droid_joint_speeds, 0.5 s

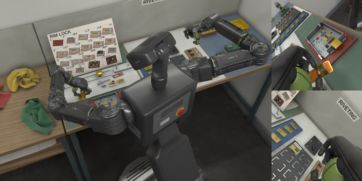R joints 72 122 -66 123 100 -54 4, 299 -488 1098, 0 1 -100, 100 -1 0, 22, tips 16 21 107, 16 73 108, 6 43 74, -10 40 66, -22 39 60. L joints 68 27 -77 55 110 -85 -96, 512 149 879, -2 0 -100, 48 88 -1, 15, tips 18 -26 107, 18 -66 109, 6 -45 63, -10 -43 56, -22 -41 51. Torso joints 470. Base. Camera -542 517 2169, 53 -38 -76, -60 -80 -2

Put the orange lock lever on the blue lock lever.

[0.00, 0.00, 0.01, 0.00, 0.00, -0.01, 0.00, 0.76, 0.000, 0.000, 0.000, 0.000, 0.000, 0.000, 0.000, 0.000, 0.000, 0.000, 0.000, 0.000, 0.000, 0.000, 0.000, 0.05, -0.30, -0.19, 0.14, -0.16, -0.50, -0.65, 1.00, 0.000, 0.000, 0.000, 0.000, 0.000, 0.000, 0.000, 0.000, 0.000, 0.000, 0.000, 0.000, 0.000, 0.000, 0.000, -0.002, 0.000, 0.000, 0.000]
